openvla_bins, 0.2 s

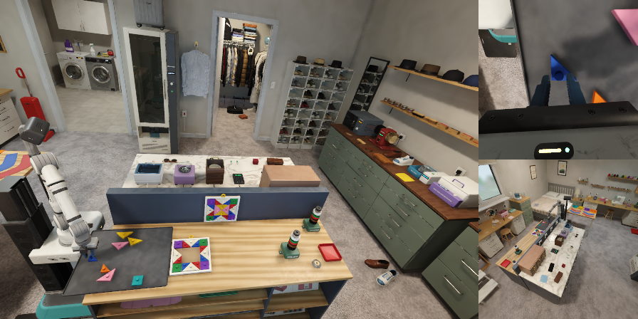R -840 536 1232, -13 83 54, 96 -3 28, 26. Base. Camera 1255, 13 -84 -53

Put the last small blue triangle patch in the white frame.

128 134 132 128 127 128 61 128 128 128
